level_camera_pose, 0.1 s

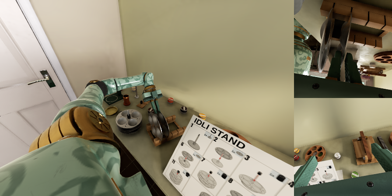R 454 82 -158, 63 50 60, 69 -1 -72, 110. L 59 391 434, 29 71 -65, 92 -1 40, 10. Base. Head 59 34. Camera 536, 0 56 83, 100 0 0
R614520211563550560569499428110 L515598358529571435592499540010 B500500500 E500500

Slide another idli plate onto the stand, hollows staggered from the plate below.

L515598359529571435592499540000
